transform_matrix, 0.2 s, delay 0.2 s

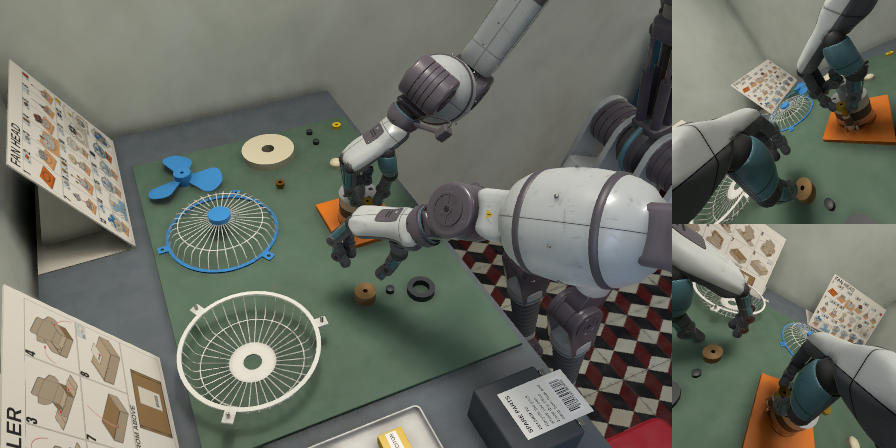R 556 -76 107, 0 3 -100, 97 -23 -1, 6, tips 21 38 153, 25 74 154, 9 54 84. L 632 73 103, 14 -16 -98, -65 73 -21, 44, tips 21 -26 153, 34 -90 154, 9 -90 154. Base. Camera 943 701 844, -28 -68 -68, -92 40 -2
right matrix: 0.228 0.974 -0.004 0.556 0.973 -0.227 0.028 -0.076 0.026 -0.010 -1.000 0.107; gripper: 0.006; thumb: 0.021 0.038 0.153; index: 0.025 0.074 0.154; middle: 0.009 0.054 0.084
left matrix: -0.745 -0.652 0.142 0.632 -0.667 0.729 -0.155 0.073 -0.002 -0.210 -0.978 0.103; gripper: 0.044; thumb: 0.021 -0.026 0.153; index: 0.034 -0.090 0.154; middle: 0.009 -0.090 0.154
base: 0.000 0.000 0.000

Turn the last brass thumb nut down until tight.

right matrix: 0.303 0.953 0.000 0.556 0.953 -0.303 0.011 -0.077 0.010 -0.004 -1.000 0.108; gripper: 0.008; thumb: 0.022 0.037 0.153; index: 0.025 0.076 0.154; middle: 0.009 0.054 0.086
left matrix: -0.745 -0.652 0.142 0.632 -0.667 0.729 -0.155 0.072 -0.003 -0.210 -0.978 0.103
